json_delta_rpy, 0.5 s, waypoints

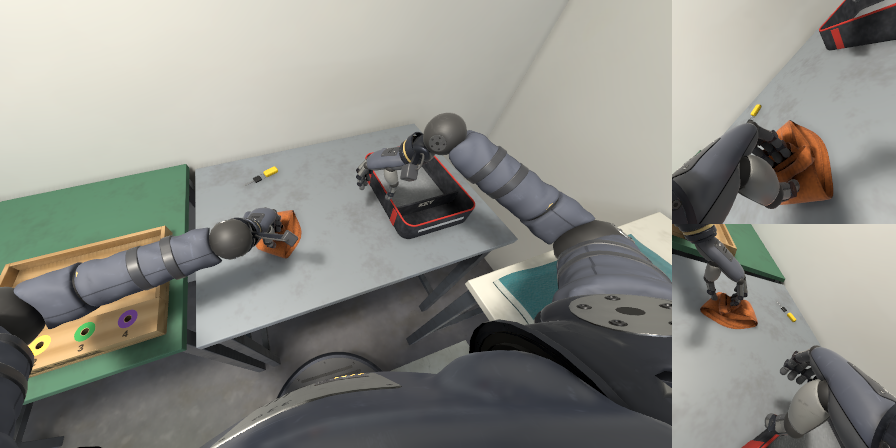R 513 -229 142, 0 0 -100, 74 67 0, 58, tips 15 10 125, 21 83 125, 4 83 126, -13 84 122, -28 86 109. L 504 54 46, 9 -3 -100, -95 30 -10, 33, tips 15 -23 125, 21 -70 125, 4 -71 125, -12 -71 121, -28 -73 109. Head -15 55. Camera 120 -18 606, 55 -15 -82, -26 -97 0

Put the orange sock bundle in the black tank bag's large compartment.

{"right": {"position": {"x": 0.2, "y": 12.3, "z": -1.6}, "rotation": {"roll": -0.5, "pitch": 0.2, "yaw": 1.8}, "thumb": {"thumb_x": 0.1, "thumb_y": -0.2, "thumb_z": 0.0}, "index": {"index_x": 0.0, "index_y": 0.2, "index_z": 0.0}, "middle": {"middle_x": 0.0, "middle_y": 0.2, "middle_z": 0.0}, "ring": {"ring_x": 0.0, "ring_y": 0.2, "ring_z": 0.0}, "little": {"little_x": 0.1, "little_y": 0.0, "little_z": 0.0}}, "left": {"position": {"x": -41.0, "y": 18.8, "z": 7.1}, "rotation": {"roll": 1.9, "pitch": 5.2, "yaw": 0.0}, "grip": 0.33, "thumb": {"thumb_x": -0.1, "thumb_y": 0.0, "thumb_z": 0.1}, "index": {"index_x": 0.0, "index_y": 0.1, "index_z": 0.0}, "middle": {"middle_x": 0.0, "middle_y": 0.9, "middle_z": 0.0}, "ring": {"ring_x": 0.0, "ring_y": -0.1, "ring_z": 0.0}, "little": {"little_x": -0.2, "little_y": 0.4, "little_z": 0.3}}}
